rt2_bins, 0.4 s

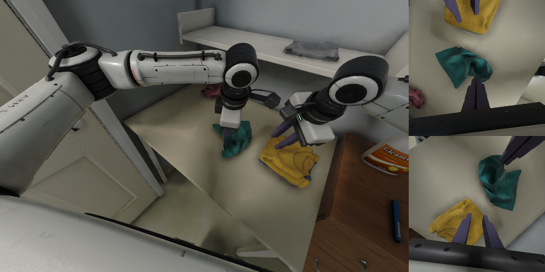R 492 -150 931, 28 8 -96, 90 31 29, 31. L 488 22 931, 25 1 -97, -97 -3 -25, 1. Base. Head 14 49. Camera 146 19 1289, 64 16 -75, 25 -97 0

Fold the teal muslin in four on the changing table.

0 128 128 128 128 128 128 193 152 144 174 128 101 116 255 128 128 128 128 128
